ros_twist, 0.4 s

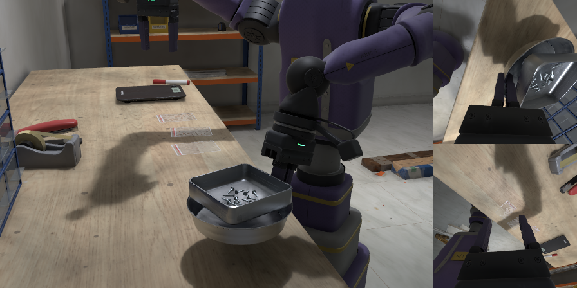R 364 -217 254, 2 0 -100, 17 -98 0, 49. L 483 97 71, 32 -8 -95, 87 -37 32, 2. Camera 1056 356 383, -79 -50 -35, -54 84 0

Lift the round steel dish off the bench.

right_twist: {linear: {x: 0.055, y: 0.170, z: -0.087}, angular: {x: 0.02, y: -0.09, z: 0.58}}
right_gripper: {position: 0.032}
left_twist: {linear: {x: -0.190, y: -0.108, z: 0.056}, angular: {x: -0.02, y: -0.01, z: -0.68}}
left_gripper: {position: 0.000}
